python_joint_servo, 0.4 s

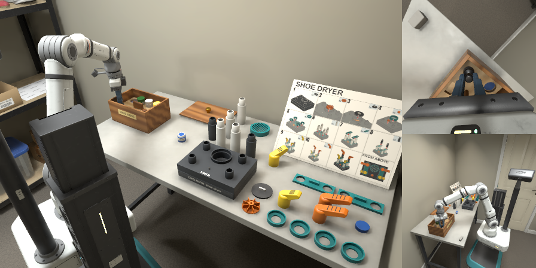R joints 50 19 98 0 63 71, 388 -398 107, 1 -1 -100, 85 -52 1, 19. Torso joints 305. Base. Camera -858 155 752, 64 -54 -55, -67 -74 -4
arm.servo_j([0.881, 0.330, 1.702, 0.000, 1.100, 1.239])
arm.gripper.move(0.019)
torso.move(0.305)
base.move(0.000, 0.000, 0.000)

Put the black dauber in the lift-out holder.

arm.servo_j([0.881, 0.340, 1.717, 0.000, 1.076, 1.239])
arm.gripper.move(0.009)
